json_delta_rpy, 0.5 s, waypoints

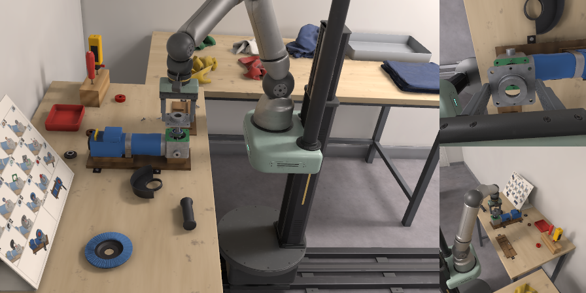R 403 280 160, 0 0 -100, 100 0 0, 73. Camera 418 1464 847, -11 -83 -55, -99 7 8

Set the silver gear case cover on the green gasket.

{"arm": {"position": {"x": 0.0, "y": -0.8, "z": -26.8}, "rotation": {"roll": 0.5, "pitch": 0.0, "yaw": -0.5}, "grip": 0.58}}
